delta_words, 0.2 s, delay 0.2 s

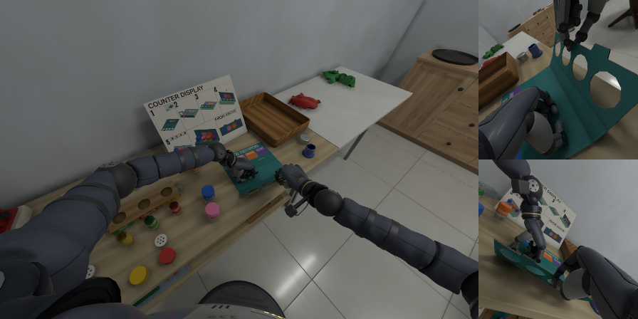R 150 572 388, -20 88 42, -39 -47 79, 0, tips 15 42 123, 17 53 123, 6 45 63, -10 43 56, -22 42 51. L 33 659 442, 8 98 -16, -90 0 -44, 4, tips 18 -33 105, 18 -60 107, 6 -43 74, -10 -40 66, -21 -39 59. Base. Camera 657, 0 76 65, 100 0 0

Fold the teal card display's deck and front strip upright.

R up 1 away 1t504525487i505478488m500500500r500500500l501499501 L left 1 down 7 near 1 tipaway 0 open 2t499500501i499497502m500500500r500500500l500500500 B500500500
